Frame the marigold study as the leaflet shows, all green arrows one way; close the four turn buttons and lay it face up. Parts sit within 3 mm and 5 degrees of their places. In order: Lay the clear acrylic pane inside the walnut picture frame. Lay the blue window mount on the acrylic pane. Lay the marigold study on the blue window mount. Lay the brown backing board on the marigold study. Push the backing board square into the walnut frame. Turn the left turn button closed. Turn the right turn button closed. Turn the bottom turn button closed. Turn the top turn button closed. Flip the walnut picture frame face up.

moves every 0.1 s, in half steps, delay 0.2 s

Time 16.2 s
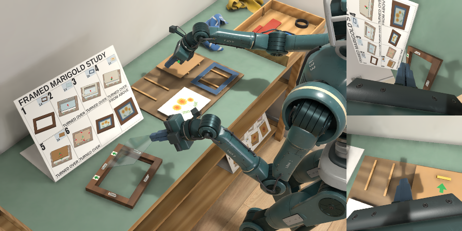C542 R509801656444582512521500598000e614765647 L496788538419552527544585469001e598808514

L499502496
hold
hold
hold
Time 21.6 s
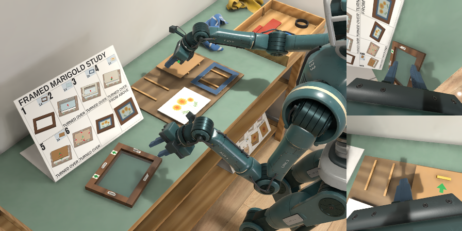C542 R509801656444582512521500598000e614765647 L502795533434570528564572472034e594807513

hold
hold
hold
R510498505 L509492518498504501530
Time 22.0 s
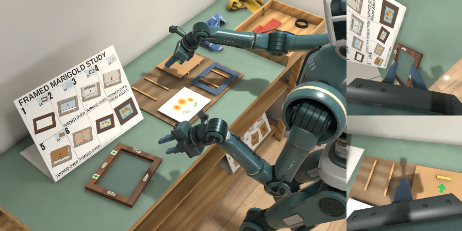C542 R509801656444582512521500598000e614765647 L507792533429564530558577474034e601808513

R524496508 L520486537493508505500e506500500
R544492514 L529482555479522512500
R558490517 L533484565465538520500
R565490520 L532488569454548526500
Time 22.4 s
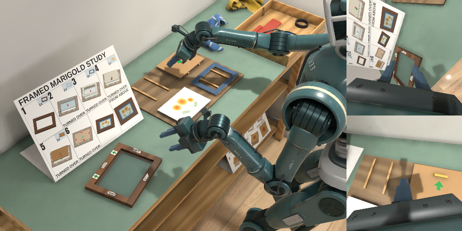C542 R512800657444582512521500598000e616766649 L510790538429563530555577468051e601808514

R568492522 L530492570451552529500
R572494522499498498500 L533494571450552532500
R572496522 L538496567450552532500
R573496524 L540498566450552532500
